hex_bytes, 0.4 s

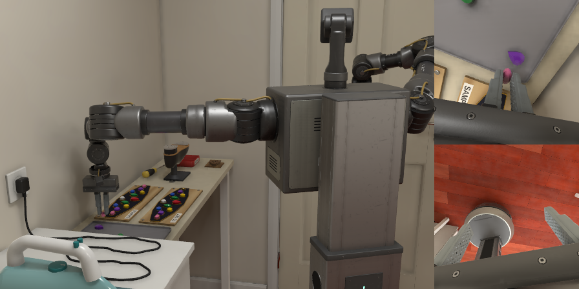R 551 455 1874, 0 100 0, 98 0 19, 110. L -397 618 1552, 0 100 0, -100 0 4, 13. Base. Camera 679, 0 24 97, 100 2 0

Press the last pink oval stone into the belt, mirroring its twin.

8008008008008008000004165538077EF804891FFF800800800
